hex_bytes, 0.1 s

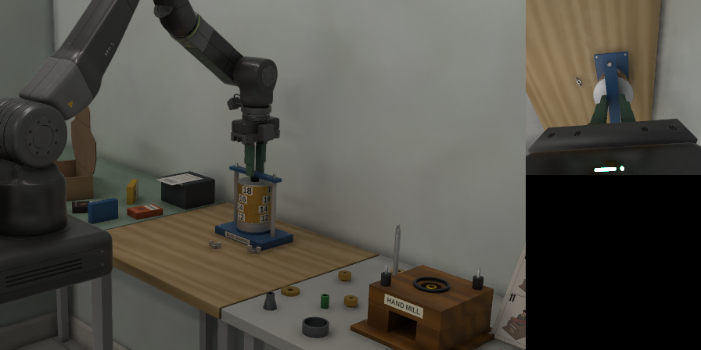R -6 493 1930, 0 100 0, 73 0 68, 20. Base. Camera 658, 1 25 97, 100 -3 0

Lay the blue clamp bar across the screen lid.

8008008008008008009C9800800800
